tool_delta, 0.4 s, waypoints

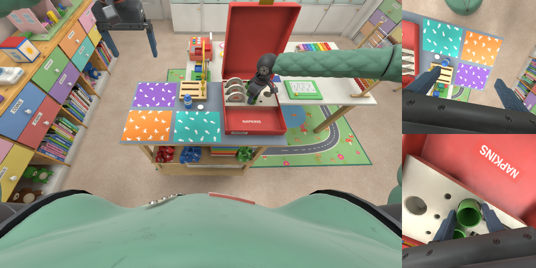R 280 630 570, 0 100 1, -72 1 -70, 51. L -202 288 449, 0 100 0, -100 0 0, 110. Base. Head 0 60. Camera 1451, 0 87 49, 100 0 0

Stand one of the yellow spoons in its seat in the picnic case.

R496502438499501499500 L500500500 B500500500
